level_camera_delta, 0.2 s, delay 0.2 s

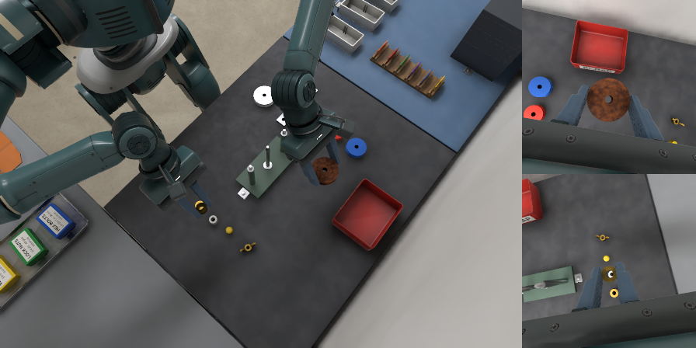R -134 702 196, 37 87 -33, -66 0 -75, 21. L 119 713 279, 36 86 -35, -70 -1 -72, 57. Base. Camera 864, -2 94 35, 100 2 0

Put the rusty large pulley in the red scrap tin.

R500500500500500500490 L589562451499504499490 B500500500
